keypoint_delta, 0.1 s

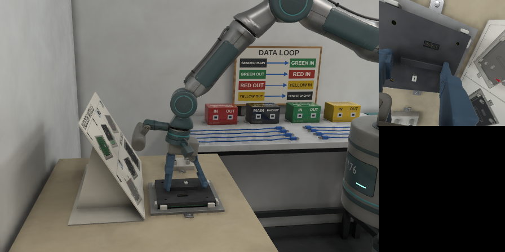R -49 459 1012, -15 99 -3, -98 -15 -14, 90. Base. Camera 498, 0 27 96, 100 -2 0

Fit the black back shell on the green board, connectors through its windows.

R500488500499500500499500500 B500500500
